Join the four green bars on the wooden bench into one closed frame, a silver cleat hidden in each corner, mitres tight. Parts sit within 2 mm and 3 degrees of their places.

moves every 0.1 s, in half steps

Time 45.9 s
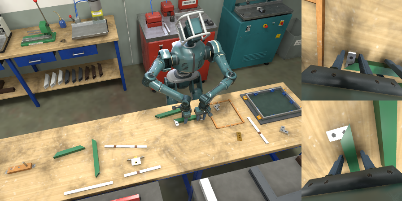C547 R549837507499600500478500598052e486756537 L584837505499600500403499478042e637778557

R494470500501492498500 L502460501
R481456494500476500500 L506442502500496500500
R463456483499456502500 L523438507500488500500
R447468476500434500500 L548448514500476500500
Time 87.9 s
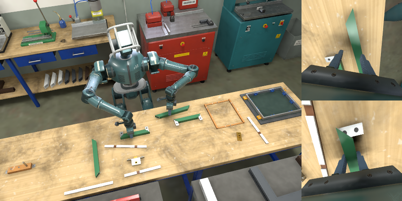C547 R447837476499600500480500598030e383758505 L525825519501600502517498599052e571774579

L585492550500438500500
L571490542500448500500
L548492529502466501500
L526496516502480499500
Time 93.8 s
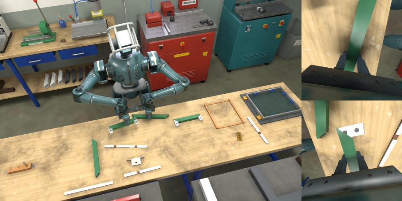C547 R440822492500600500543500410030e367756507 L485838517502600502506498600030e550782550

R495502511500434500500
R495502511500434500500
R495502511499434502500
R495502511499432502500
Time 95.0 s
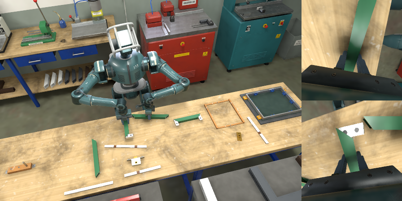C547 R437831498500600500598500518030e364762507 L485838517502600502506498600030e550782550

R499542502498494499500
R500532500
R500520500
R500508500
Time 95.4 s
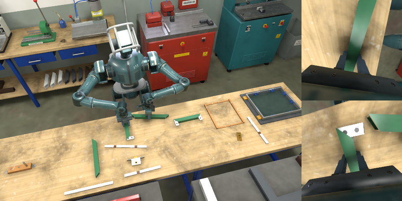C547 R437837499500600500598500520030e364766507 L485838517502600502506498600030e550782550

R500504500
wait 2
R500502500 L492502498
R500498500499500496500 L485500495
L483500495
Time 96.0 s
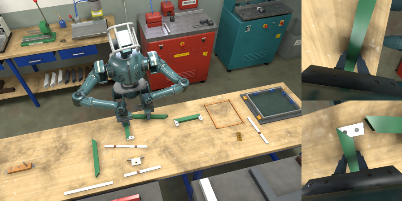C547 R437837499502600500598498520030e363766507 L483838516502600502505498600030e549783548

L484500497
L489500497
L490500497500502500500
L492500498
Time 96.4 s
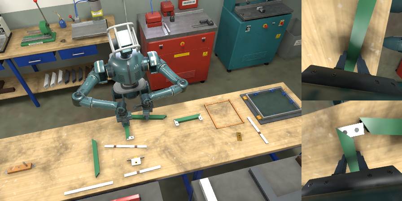C547 R437837499502600500598498520030e363766507 L481838516502600502506498600030e546783546

L492500500500498500500
L491500508500490500500
L492500519500482500500e500498500
L493500523500478500500e500496500
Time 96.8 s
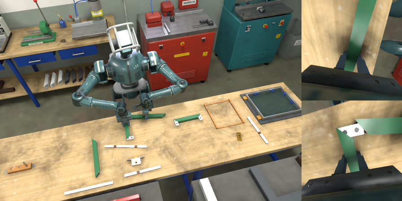C547 R437837499502600500598498520030e363766507 L479838518502600502497498600030e546783546

R500500500498500501500 L494500521502478501500
L491500522502478501500
R501500498499500502500 L487500521500478500500
L486500512500486500500
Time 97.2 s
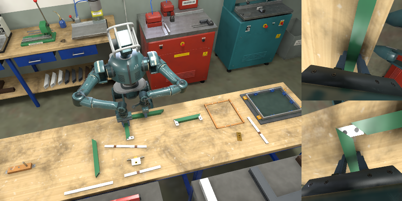C547 R437837499500600500598500520030e364766507 L477838522502600502480499598030e545783546

L487500502
R500498500498500499500
hold
hold
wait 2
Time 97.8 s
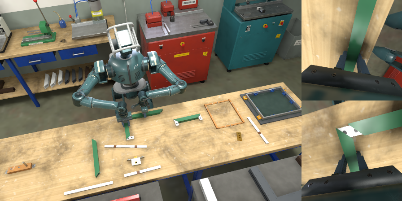C547 R437837499500600499598500520030e364766507 L475838522502600502480498598030e544784545

L487500494
L476500491500502500500
R500500500 L473500492
L480500496
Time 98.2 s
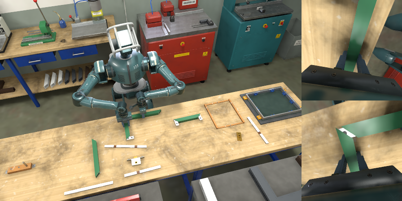C547 R437837499500600500598500520030e364766507 L471838521502600502481498598030e541784542

L486500498
L490500499
L494500500
hold
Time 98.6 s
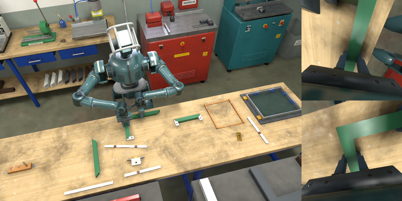C547 R437837499500600500598500520030e364766507 L469838520502600502481499598030e538784541

hold
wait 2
R500500500500500500518 L498502499502500501518
hold
L500502500500500500500
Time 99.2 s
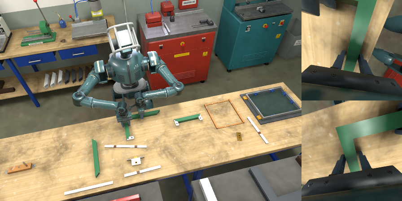C547 R437837499500600500598500520044e364766507 L469838520502600503481498598045e538784541

hold
hold
hold
R500494500500500500504 L500492500500500500504
R500482500 L500480500
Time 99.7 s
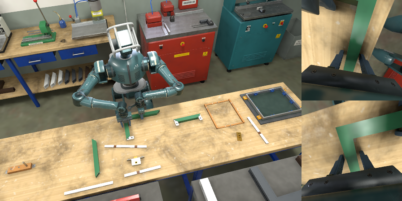C547 R437837499500600500598500520049e364765507 L469838520502600502481498598052e538784541

R500468500500508500500 L508468494500504500500
R501458498500522500500 L521456485500508500500
R502462494500542500500 L543456469500516500500
R503474489500562500500 L562470452500526500500
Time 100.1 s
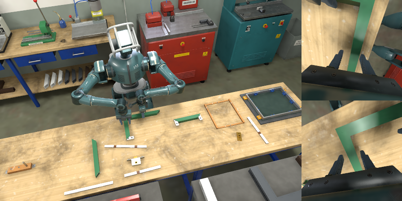C547 R437830498500600499600500508052e363762507 L472830518502600502485498599052e542779542

R504486487501576498500 L576482441500532500500
R506492487501582498500e506488500 L582490437500534500500
R504494487501584498500 L582494437500534500500
R504494487500584500500 L584496435498534499500
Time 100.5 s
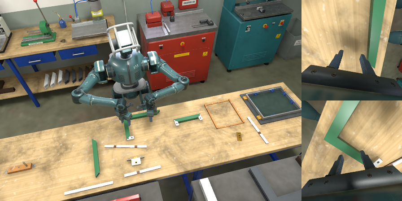C547 R438827495500600499588499452052e365760507 L489827505502600503509497600052e549777547

R504496487502586499500 L584498435498534499500
R504498487501586498500 L584498435498536499500e512486510
R504500487500586500500 L585496433498536499500
R504500487500584500500 L582496435498536499500
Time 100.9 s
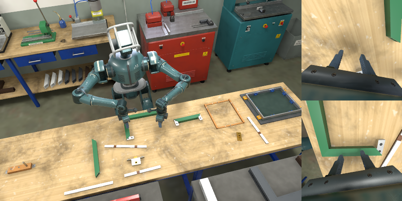C547 R439826492500600500540500408052e366759507 L508826491501600502535497594052e551775549

R504500487501584498500e506492500 L584498435501536498500
R504500487501584498500 L584496435501536498500
R504498487500584500500 L579494438498534499500
R504496487500584500500 L577492439498532499500
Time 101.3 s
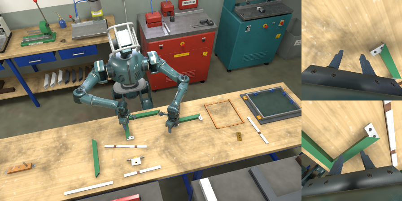C547 R440826489500600500469500405052e368758507 L529825476501600503561497580052e548773546

R504492487501584498500 L565492449499528498500
R504490487501584498500 L544494465499520498500
R503488489500584500500e506484502 L523496480499512498500
R503488489500582500500e510484501 L509498490
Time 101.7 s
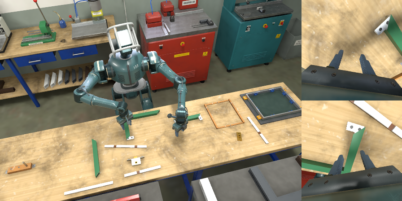C547 R440824486500600500423500436052e370756507 L539823468501600503572497570052e541771541

R503490490500566500500e508490500
R502494492500546500500e506494500 L500500500500500500500
R501496496500528500500
hold
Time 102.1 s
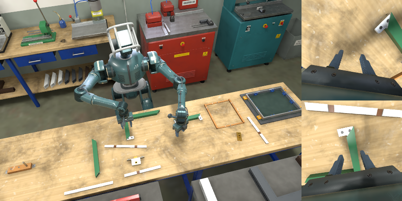C547 R441822484500600500403500477052e371754507 L540823468502600503573497569052e541771541

R500500500
hold
hold
B500499499
B501496495
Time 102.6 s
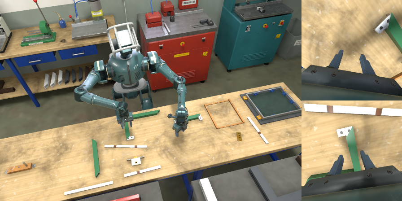C547 R441822484499600500402499478052e371754507 L539823468502600502573497569052e540771541

B502491490
B503486485
B504482480
B505479476
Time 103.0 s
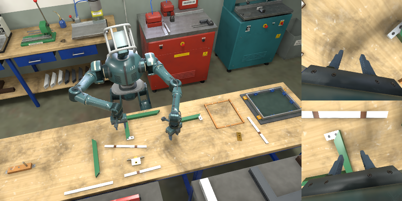C547 R428822482499600500401499483052e361754507 L526823460502600502576497565052e532771534

B505475472
B506471468
B506469465
B506466462
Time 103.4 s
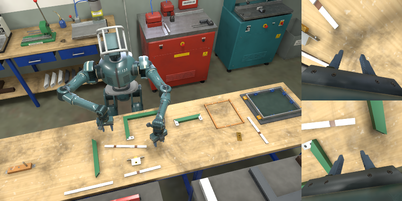C547 R407822478500600500400500492052e341754510 L503823448502600502582497558052e513771521

B507465460
R500500500 B507463458
B507463458
B507463459
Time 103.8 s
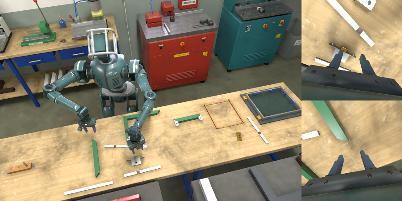C547 R372822478500600500400500506052e314754518 L462823434502600502589497546052e487771506

B507464459
B507465460
B507467462
B506469465
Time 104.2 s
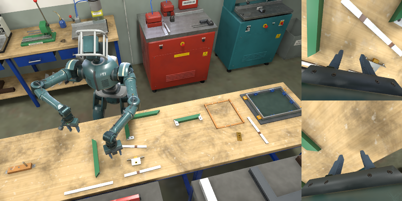C547 R343822481500600500402500518052e290754528 L427823427503600502594497535052e459771495

B506471468
B505474471
B505478475
B504483480
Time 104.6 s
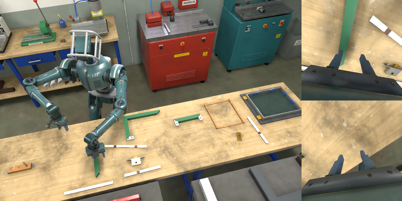C547 R322822485500600500403500526052e272755537 L401823424503600501596497526052e438771489

B503487485
B502491490
B501495495
hold
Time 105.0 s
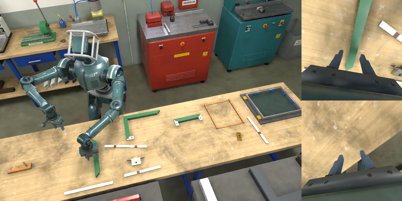C547 R316822487500600500404500529052e266754541 L393823424503600501597497524052e430771487

hold
hold
hold
L499502502
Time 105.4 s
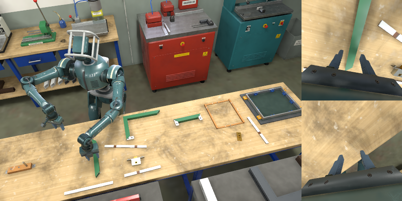C547 R316822487500600500404500529052e266754541 L394823424503600501597497524052e431771487

L498508514
L498516527500498500500
L495528538
L495538544500498500500
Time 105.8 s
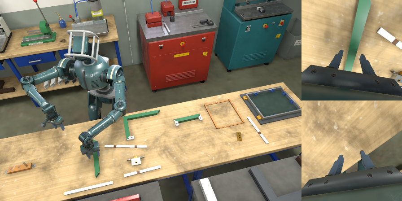C547 R316822487500600500404500529052e266754541 L393827429503600501597497525052e436774488

L497548532
L498550514
L497538503
L499522502
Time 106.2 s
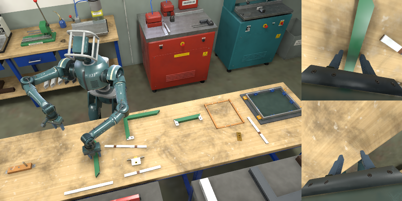C547 R316822487500600500404500529052e266754541 L393837434503600501597496525052e440779489

L500508500
hold
hold
L500500500500498500460
L500500500500498500460
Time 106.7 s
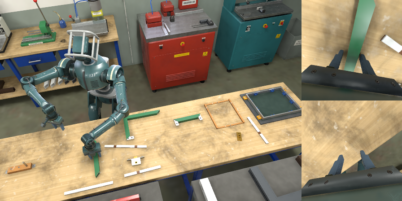C547 R316822487500600500404500529052e266754541 L393838434503600501597497526047e440780489

L500500500500500500460
L500500500500502500462
hold
hold
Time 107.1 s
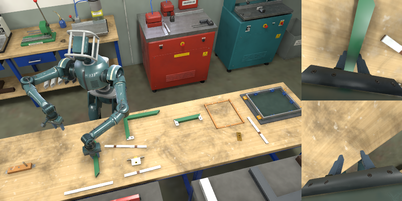C547 R316822487500600500404500529052e266754541 L393838434503600501597497525030e440780489

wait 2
R495500496 L500488500
R491500495500502500500 L499472502500498500500
R489502495 L497452503499494502500
R489502495 L491438510500488500500
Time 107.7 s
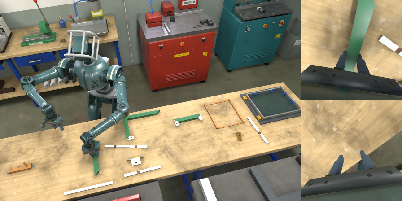C547 R314822486500600500404500529052e266755541 L392833434503600501596497527030e440777489

R492500498 L476442524500470500500e501468498
L458456542500452500500e495476496
L448474555500434500500
L437486565500424500500
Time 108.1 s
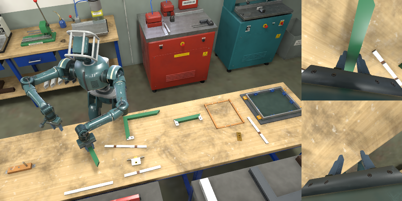C547 R313822486500600500404500529052e265755541 L384823442503600501581497559030e440773488

L434494566500420500500
L434498568502418501500
L437498565501420502500
L441496558499428502500
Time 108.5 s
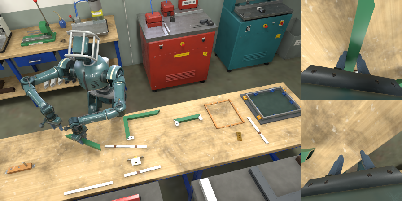C547 R313822485500600500404500529052e265755541 L371822454503600501540498592030e434775487

L456496543500444500500e471500498
L472496529502464501500e480496498
L487498515502482501500e490498499
Le496500499
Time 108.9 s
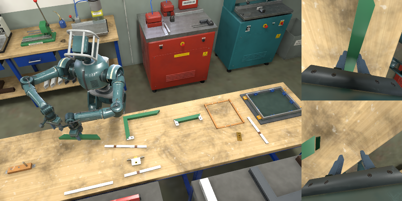C547 R313822486499600500404499529052e265754541 L362822463503600501503499600030e430775487

hold
hold
hold
hold
B500501501
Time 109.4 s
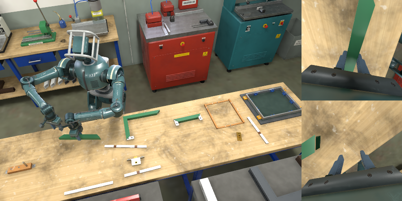C547 R314822485500600500404500529052e265755541 L362822463503600502503498600030e430775487

B499504505
R500500500 B497509510
B496513514
B495518519
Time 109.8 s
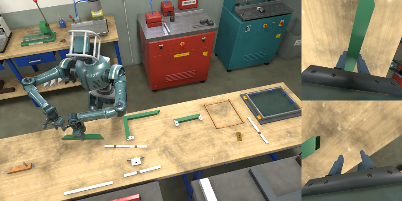C547 R320822484500600500404500527052e270755538 L370822463503600502501498600030e436775489

B493521523
B492525527
B491528531
B490530534
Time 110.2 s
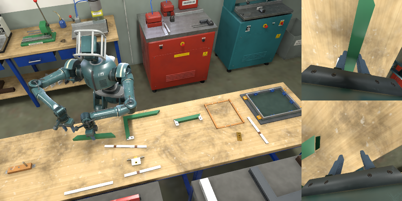C547 R340822480500600500402500519052e286755530 L391822463503600502492498600030e456775494

B489533537
B489534538
B489536540
B488537541
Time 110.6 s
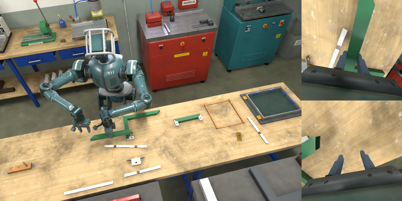C547 R370822477500600500400500507052e310755521 L422822466502600502481498598030e483775505

B488537541
B488536541
B488535539
R498500499501502498500 B489533537
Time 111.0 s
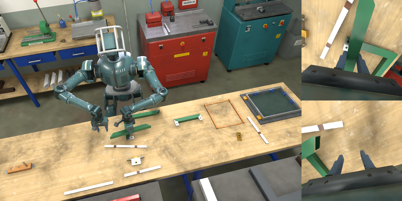C547 R401822478499600500400499495052e337755514 L455822474502600502469498595030e510775520

B490531535
R500500500 B491529533
B492526529
B493523526
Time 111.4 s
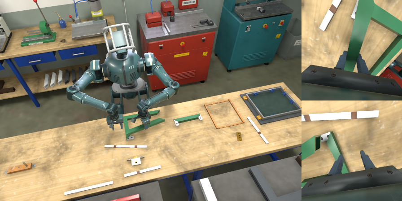C547 R424822482500600500401500486052e359755511 L478822482502600503460498592030e531775535

B494519521
B495516517
B497511512
B498507508
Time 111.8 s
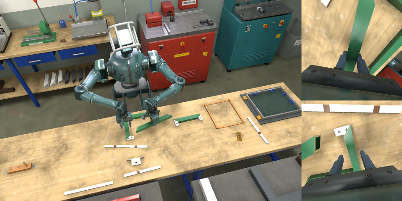C547 R440822485500600500402500480052e371755511 L494822490502600503454498589030e541775544

hold
hold
hold
hold
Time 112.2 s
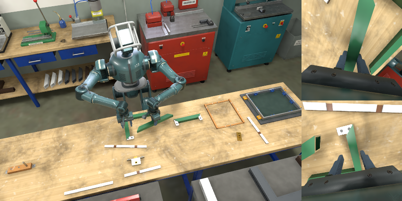C547 R441822486500600500402500479052e372755511 L495822490502600503454498589030e542775544

hold
R496518499
R493538496500502500500
R493558494
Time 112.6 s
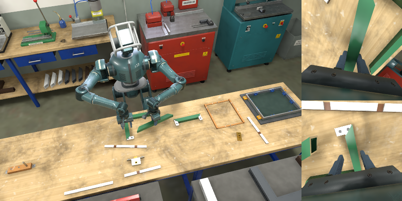C547 R441826485500600501402500480052e371757510 L495822490502600503454498589030e542775544

R493564494
R496550499
R498528499
R500512500
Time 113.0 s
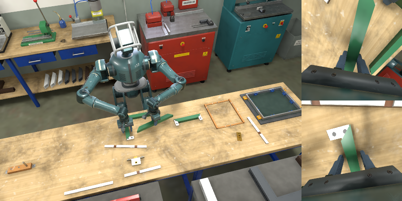C547 R440837485500600501402500480052e372762509 L495822490502600503454498589030e542775544

hold
hold
hold
R500498500498500499460
R500498500498500499460
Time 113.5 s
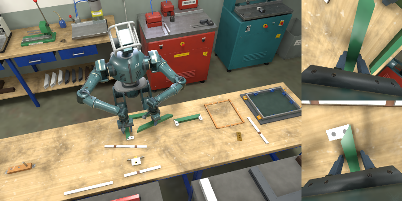C547 R440838485500600500402500480051e372763509 L495822490502600503454498589030e542775544

R498500499500500500460
R500500500500500500462
hold
hold
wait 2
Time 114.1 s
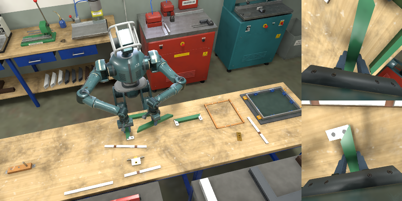C547 R440837485500600500402500480030e371762509 L495822490502600503454498589030e542775544

L492512491
L486526483500502500500
L483546480
L483560478498502499500
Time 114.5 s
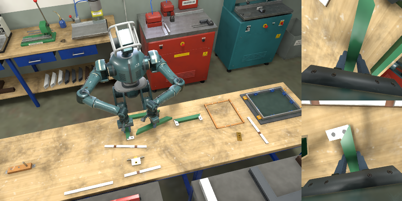C547 R440837485500600500402500480030e372762509 L493828487502600503454498589030e539778543

L489558486
L495546494
L498528499
L500512500
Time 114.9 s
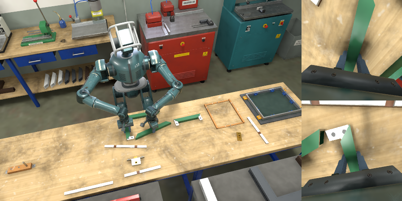C547 R440837485500600500402500480030e372762509 L491838485502600502455499589030e536783542

hold
hold
R500500500501500498500 L497502495
L493500489
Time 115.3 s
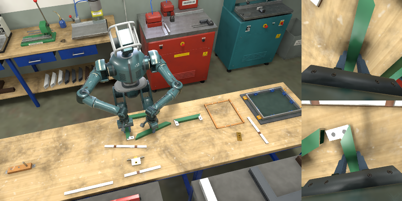C547 R440837485501600500402501480030e371763510 L491838485502600502455499589030e536783542

R500500500501502498500 L488500490
L487500496
R500500500501500498500 L487500500
L489500501
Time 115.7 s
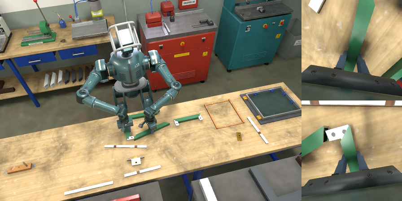C547 R440837485502600500402502480030e371763510 L488838484502600502455499589030e533783541

L492500500
L492500498
L495500490500508500500
L499500481500518500500
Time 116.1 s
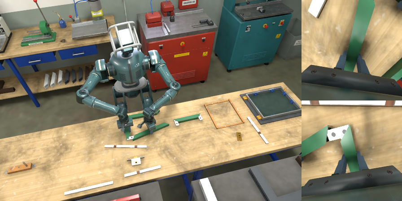C547 R440837485502600500402502480030e371763510 L487838482502600502459499591030e532783540

L503500476500524500500
R500500500499500502500 L501500475500524500500
L497500476500522500500
R500500500499500502500 L497500476500520500500
